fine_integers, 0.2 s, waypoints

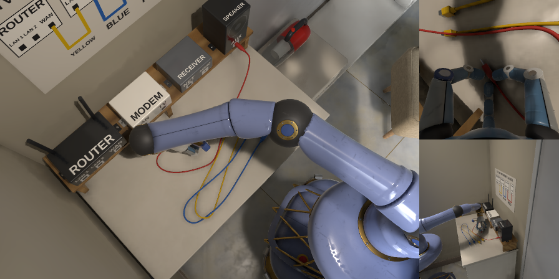R 607 4 6, -20 -52 -83, 31 77 -56, 17, tips 0 -18 132, 14 7 130, -14 7 130. Camera 408 256 996, 15 -24 -96, -86 -51 -1
60737,355,551,-5469,-28575,8682,1695,0,-1774,13172,1405,680,13036,-1435,725,13033

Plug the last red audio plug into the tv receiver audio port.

60713,235,65,-5469,-28561,8699,2305,0,-1955,13238,1664,996,13297,-1682,977,13286
